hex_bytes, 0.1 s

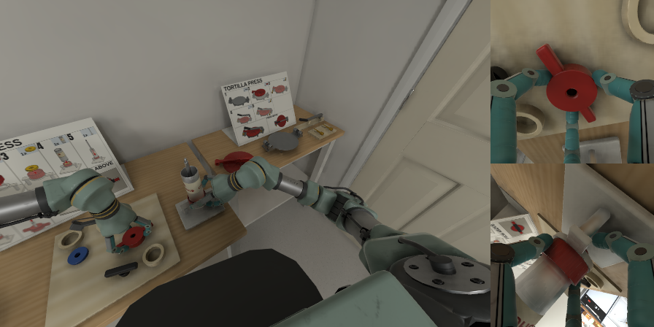R -153 522 366, -79 62 5, 25 39 -89, 61, tips 0 -35 146, 31 18 147, -37 26 148. L -355 556 246, 0 100 -1, -73 0 68, 56, tips 0 36 146, 31 -18 146, -31 -18 146. Base. Camera 574, 0 69 72, 100 0 0

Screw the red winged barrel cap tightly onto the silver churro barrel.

800800800800800800AC58008008008008008008008008007F97FF7428048017F2B6280080E7FC80F7F880B800800800800800800
